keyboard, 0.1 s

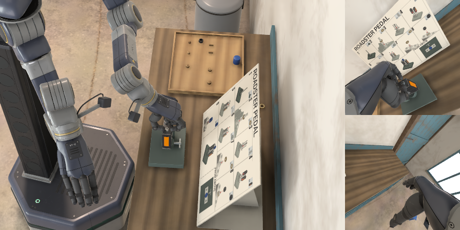R -196 1212 738, 0 100 0, 35 0 -94, 96, tips 15 -12 123, 21 106 124, 4 106 125, -13 107 122, -28 104 102. L 2 1389 1022, 0 100 0, -100 0 5, 6, tips 18 -32 107, 18 -62 108, 6 -43 74, -10 -40 66, -22 -39 59. Base. Camera 1524, 1 79 61, 100 -1 0

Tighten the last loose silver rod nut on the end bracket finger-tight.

L> a4 w5 x1
